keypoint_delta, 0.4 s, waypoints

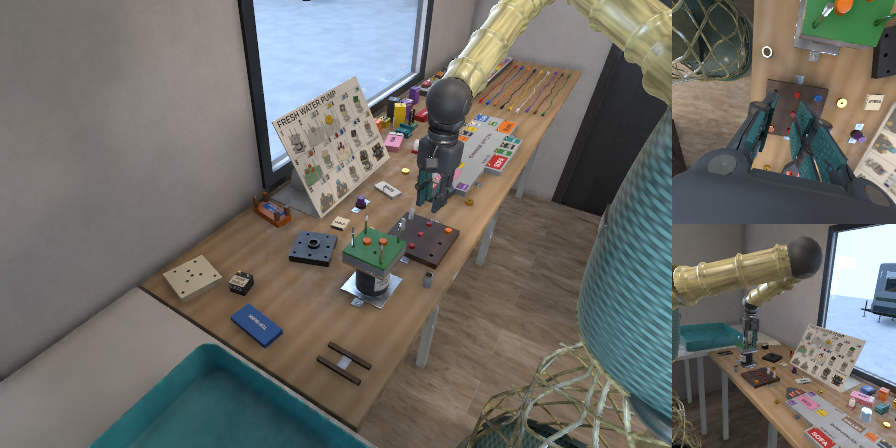R 218 554 784, 0 100 -1, -75 0 67, 28. Base. Camera 744, 0 63 78, 100 0 0

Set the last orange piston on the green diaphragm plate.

R566563553512501531488501472 B500500500
